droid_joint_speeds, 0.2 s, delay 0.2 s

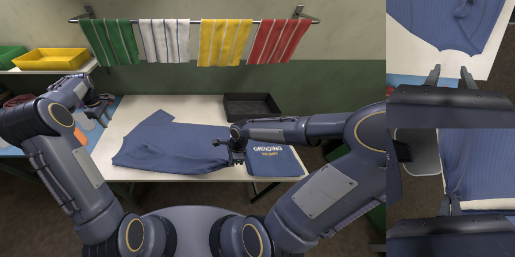R joints 0 20 11 121 -29 52 -58, 350 -179 915, -9 0 -100, 100 1 -9, 3. L joints 12 36 -14 60 -11 77 -112, 539 448 1003, 0 0 -100, -100 0 0, 45. Torso joints 498. Base. Head 0 49. Camera 51 1 1509, 66 0 -75, 0 -100 0

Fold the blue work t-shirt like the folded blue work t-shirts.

[0.14, 0.48, -0.08, -0.26, 0.05, 0.15, -0.16, 0.95, 0.00, 0.00, 0.00, 0.00, 0.00, 0.00, 0.00, 0.59, 0.000, 0.000, 0.000, 0.00, 0.00, 0.00]
